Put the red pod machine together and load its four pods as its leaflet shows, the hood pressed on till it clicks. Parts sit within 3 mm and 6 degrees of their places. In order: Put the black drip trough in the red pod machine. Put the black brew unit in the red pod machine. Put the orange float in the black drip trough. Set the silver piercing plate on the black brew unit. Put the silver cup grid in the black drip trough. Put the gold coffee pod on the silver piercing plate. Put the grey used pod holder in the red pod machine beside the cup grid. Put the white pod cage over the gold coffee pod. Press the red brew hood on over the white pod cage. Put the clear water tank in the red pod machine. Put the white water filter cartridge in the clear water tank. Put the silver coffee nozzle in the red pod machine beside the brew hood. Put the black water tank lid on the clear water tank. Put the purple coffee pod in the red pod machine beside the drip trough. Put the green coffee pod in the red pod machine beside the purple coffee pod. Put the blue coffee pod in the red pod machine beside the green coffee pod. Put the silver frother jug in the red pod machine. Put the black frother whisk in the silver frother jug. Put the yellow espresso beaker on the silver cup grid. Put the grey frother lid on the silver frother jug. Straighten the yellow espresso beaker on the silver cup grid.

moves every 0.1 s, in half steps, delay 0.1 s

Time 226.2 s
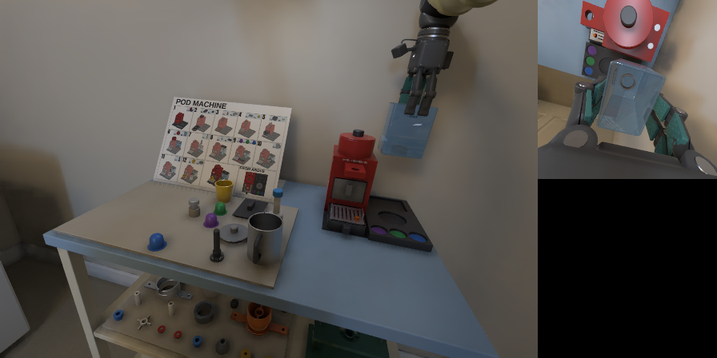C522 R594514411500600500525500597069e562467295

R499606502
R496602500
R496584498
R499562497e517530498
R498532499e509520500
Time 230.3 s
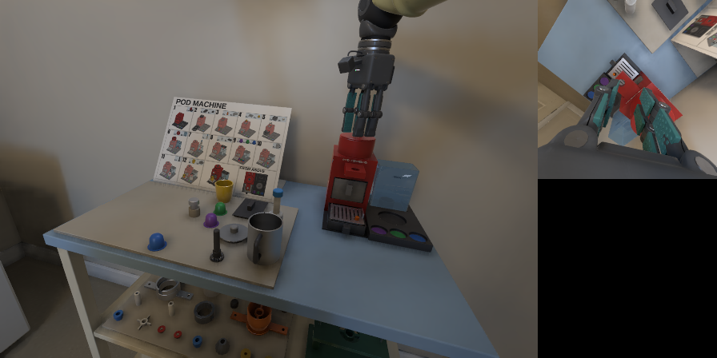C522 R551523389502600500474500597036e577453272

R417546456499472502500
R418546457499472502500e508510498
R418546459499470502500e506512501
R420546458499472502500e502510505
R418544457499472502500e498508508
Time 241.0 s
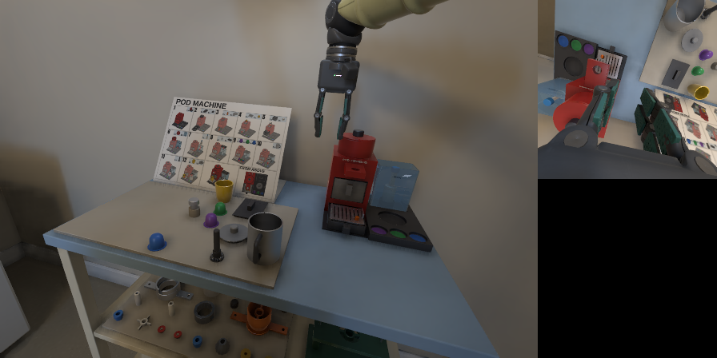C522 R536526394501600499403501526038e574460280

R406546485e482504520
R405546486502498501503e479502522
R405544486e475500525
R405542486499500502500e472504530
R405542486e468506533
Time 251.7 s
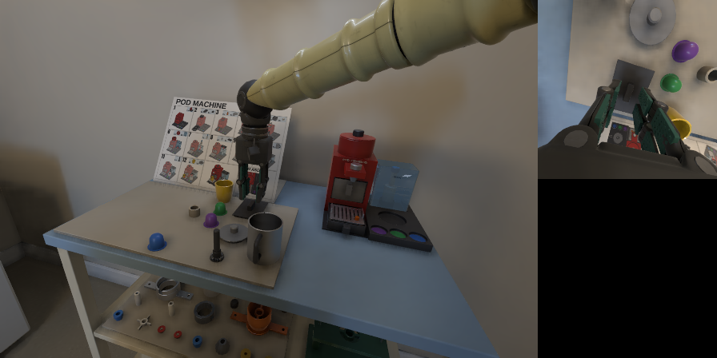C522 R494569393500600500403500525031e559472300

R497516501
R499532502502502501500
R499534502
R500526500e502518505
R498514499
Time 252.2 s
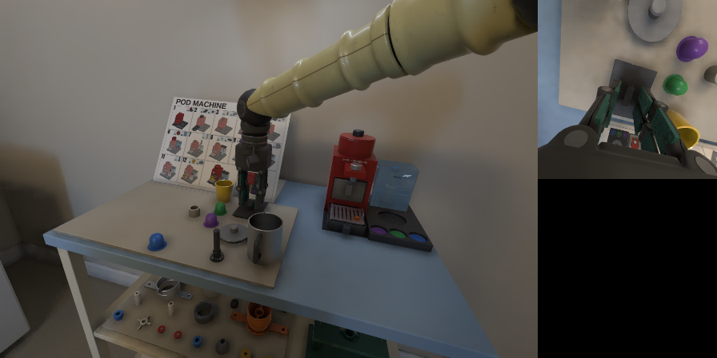C522 R494575393500600501403500526031e558474301

hold
hold
R500498500500500500468
hold
hold
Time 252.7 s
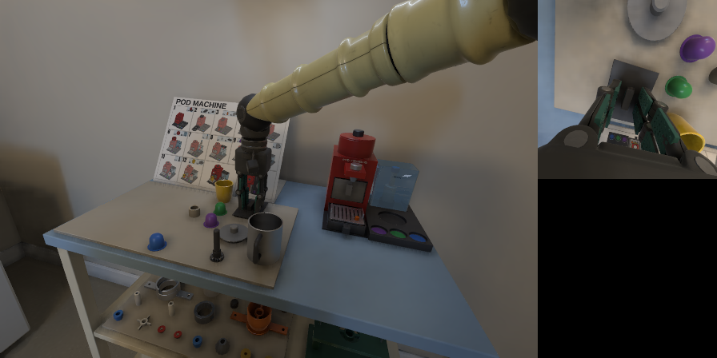C522 R494576393500600501403500526029e559475301

hold
hold
hold
R505478498500502500500
R514452499500506500500
R534432500500516500500e518472476
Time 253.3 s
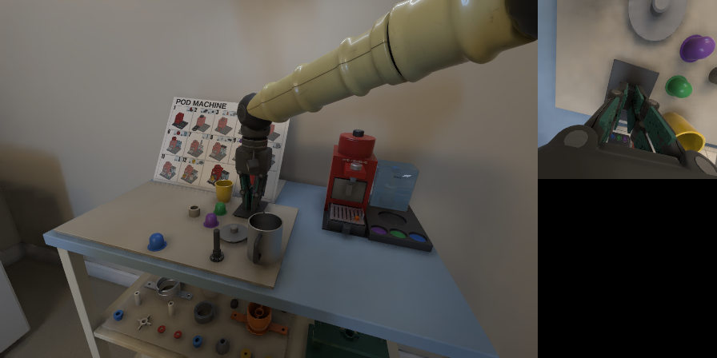C522 R494575393500600501404499526011e559474300

R555422503500524500500e525468468
R569418504499530502500e526466464
R571416503498532499500e525466463
R570416502498530499500e521468466
R569416504500530500500e518466467
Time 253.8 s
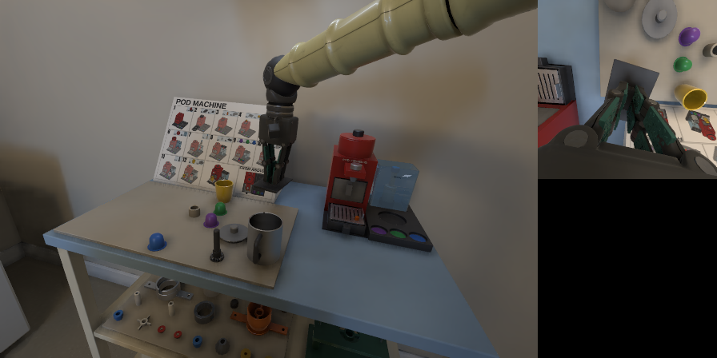C522 R509554394499600501412499548011e566465291

R571418505500532500500e515468469
R572418506501532498500e511470472
R570416506499532497500e507472474
R568418505498532499500
R574426507500532500500
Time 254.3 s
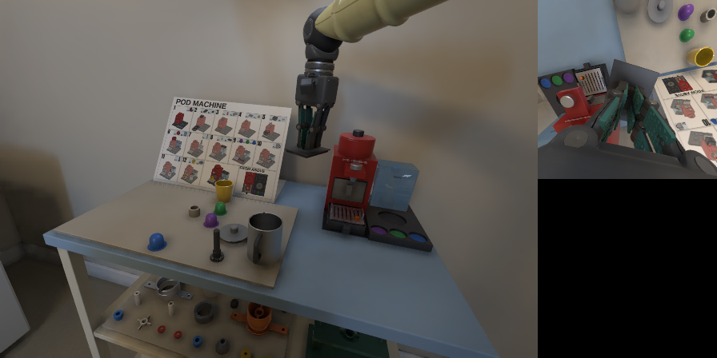C522 R529531396500600501431499572011e570457283

R580438508500534500500e505484482
R582456509501536498500e506494489
R583474511501538498500e506500494
R582486513501538498500e504504500
R582494513500536500500e503508504
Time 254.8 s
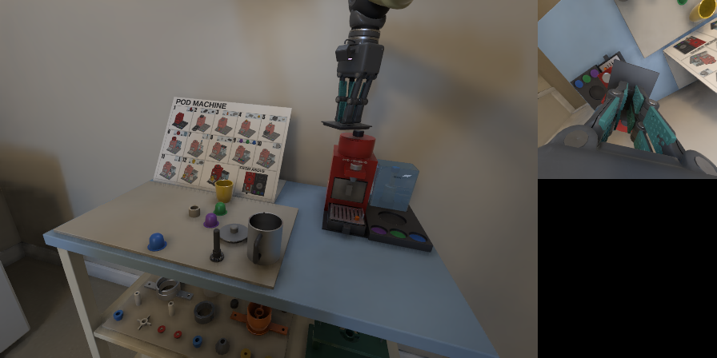C522 R552516398500600501459499591011e571453279

R584498514500536500500e500512509
R583500516501538498500e498514512
R581504519499538497500e494520519
R579510523499538497500
R577526526501536498500
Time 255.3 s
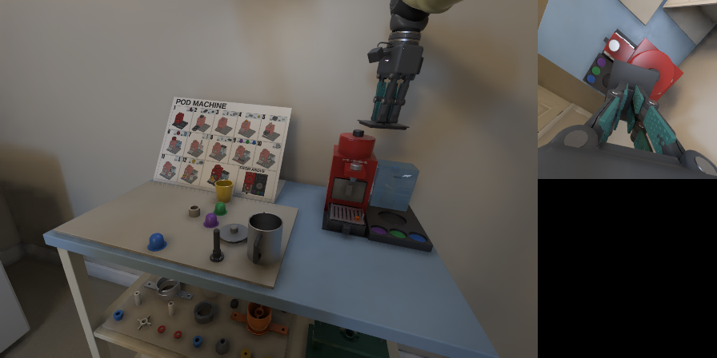C522 R575516403500600500494500600011e571458282

R573546529501534498500
R559570530501528498500
R540586527501522498500
R523582517501514498500e503550520
R509566509
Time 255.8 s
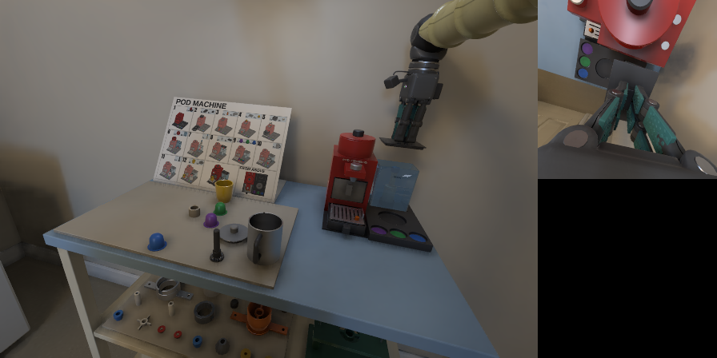C522 R593531410500600500523500597011e567470292

R501536503501502498500
R497510501
hold
hold
R497508501
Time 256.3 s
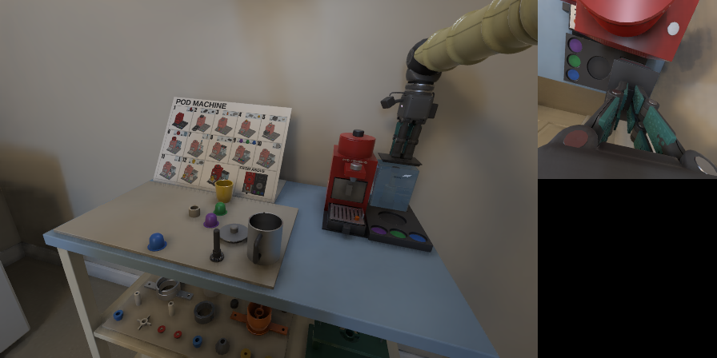C522 R594540411501600500526499597011e568474293

R497518501
R497520501498500499500
R499516502
R497508501
R498502499
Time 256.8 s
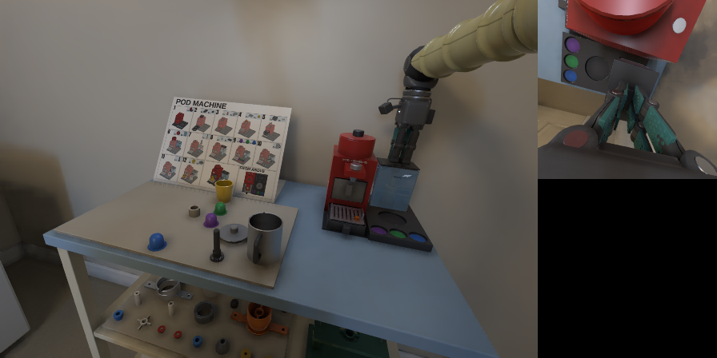C522 R594544411501600500526500597011e568476294

hold
hold
R500500500500500500511
hold
hold
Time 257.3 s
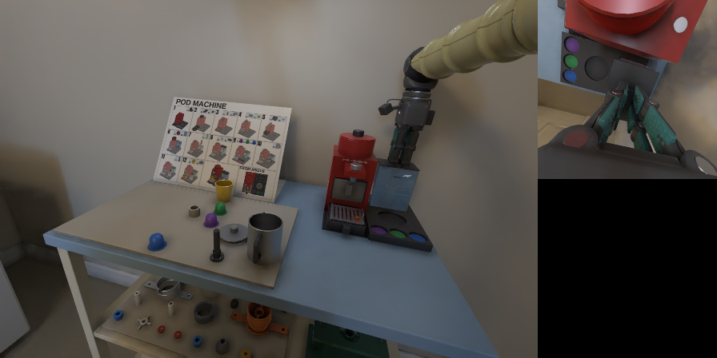C522 R594544411501600500526500597016e568476294

hold
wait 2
R496478498500498500500
R491456495500496500503
R473434483500492500503
R455424470500488500500e518446460
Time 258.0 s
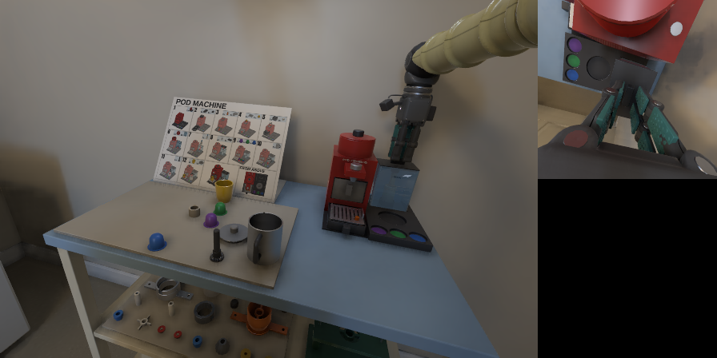C522 R594540411501600500525500597024e568474293

R441424463500482500500e523442451
R428432460500478500504e519444453
R416446463500474500500e514450458
R406460464499472502503e509458464
R400478466499472502500e507466472
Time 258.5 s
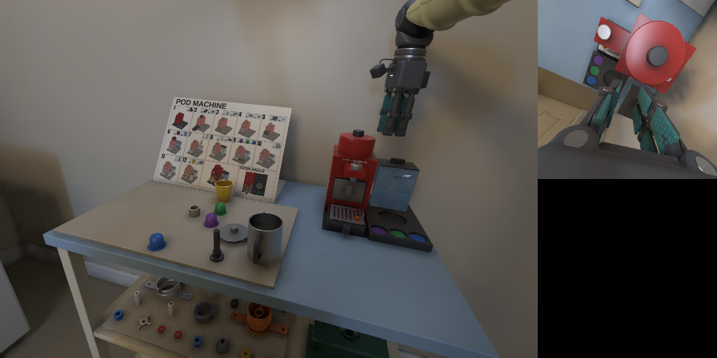C522 R577522402502600501507499600029e573458281

R398496466499472502503e505476478
R397514468497470501500e503486486
R398528469497472501500e501494494
R401540473499472502500
R404546475499474502503
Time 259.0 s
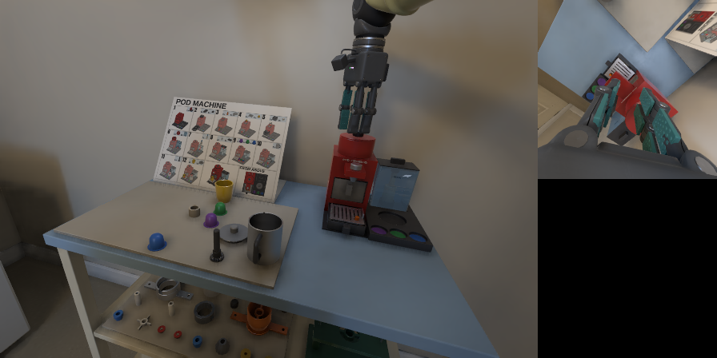C522 R549522392502600500480500598035e574452275

R405552477499474502500e496510511
R407554478499474502500e496516516
R409556479499474502500e491514520
R409556479499474502500e485510524
R407556478499474502500e481510526
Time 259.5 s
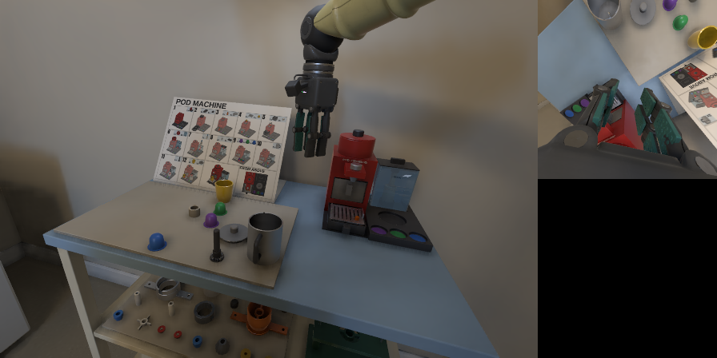C522 R523536386501600501456500590038e572453278

R407554478499476502500e479512530
R408554481499476502500e477514533
R409554482500474500500e474516536
R409554482502474501500e469514535
R408554481501476503500e465516538
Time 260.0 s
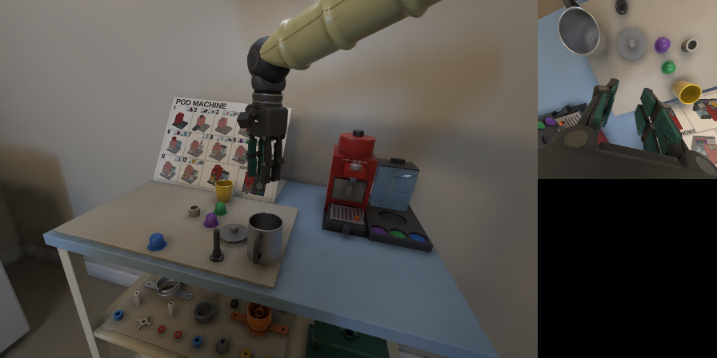C522 R498551380501600500435500576038e565456287

R408554481499476502500e462518541
R412554481500476500500e461522542
R428548485500480500500
R447538489499484502500
R472520493
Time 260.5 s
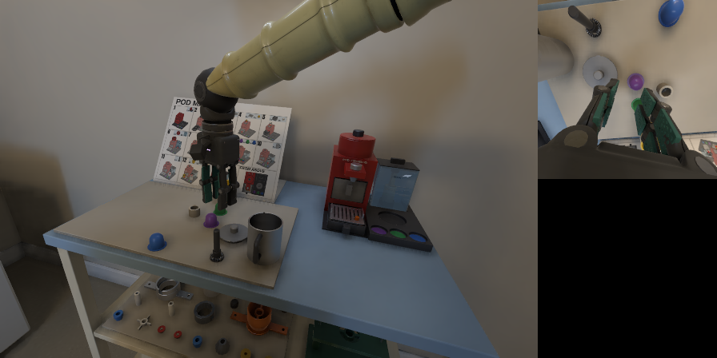C522 R474566375501600500420500560038e554461298

hold
R500500500502500501500
hold
hold
R500518500
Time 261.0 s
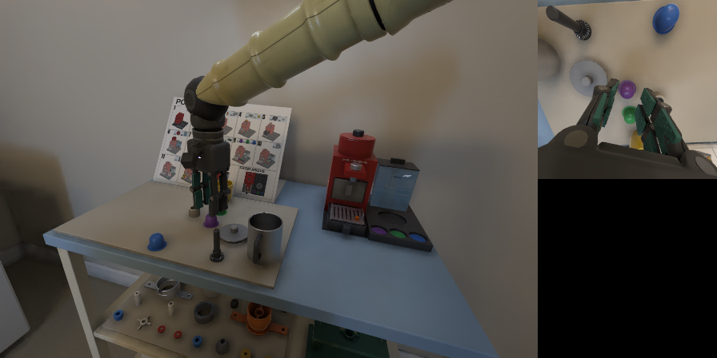C522 R471569375500600500418500557038e552462300

R501534498498500499500e499522511
R503538499
R502528501
R500514500
R498504499
